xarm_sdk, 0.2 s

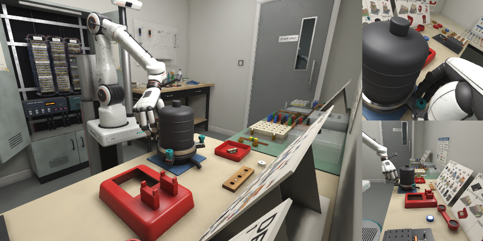R 490 37 87, 22 11 -97, 44 -90 -1, 23, tips 21 44 176, 34 88 178, 8 89 178, -14 57 94, -30 56 85. Base. Camera 1123 -361 361, -74 61 -29, 63 77 1
arm.set_servo_cartesian([490.1, 36.9, 86.8, -179.7, -14.2, 26.0])
arm.set_gripper_position(141)
arm.move_thumb(21.2, 44.2, 176.4)
arm.move_index(33.7, 87.6, 178.1)
arm.move_middle(8.5, 88.8, 177.5)
arm.move_ring(-14.0, 56.9, 93.8)
arm.move_little(-30.1, 55.5, 84.9)
base.move(0.0, 0.0, 0.0)

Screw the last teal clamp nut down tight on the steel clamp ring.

arm.set_servo_cartesian([488.3, 36.2, 88.5, -180.1, -14.6, 33.6])
arm.set_gripper_position(96)
arm.move_thumb(21.2, 48.2, 176.4)
arm.move_index(33.7, 82.6, 178.1)
arm.move_middle(8.5, 84.8, 177.5)
arm.move_ring(-14.1, 56.9, 92.9)
arm.move_little(-29.8, 55.5, 85.1)
base.move(0.0, 0.1, 0.0)
